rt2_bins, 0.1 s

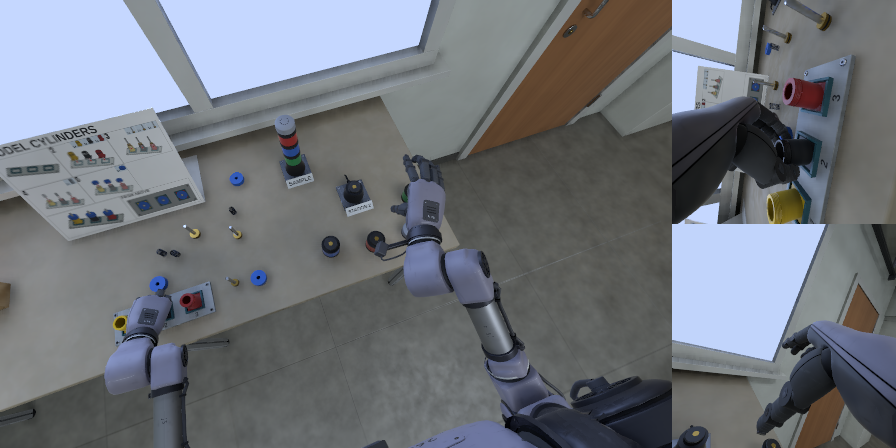R 457 -266 1124, 72 -12 -68, 57 -46 68, 96, tips 15 -12 123, 26 105 124, 5 106 125, -16 106 122, -40 102 103. L 430 411 897, 30 49 -82, -86 51 -1, 33, tips 15 -20 125, 22 -69 126, 5 -68 125, -12 -43 56, -28 -40 51. Base. Camera 213 -19 1685, 34 -12 -93, -34 -94 0

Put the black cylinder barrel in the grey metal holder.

0 128 128 128 128 128 128 0 128 128 128 128 128 128 128 128 128 128 128 128 128 128 128 128 128 128 128 128 128 164 128 129 128 128 128 128 128 128 128 128 128 128 128 128 128 128 128 128
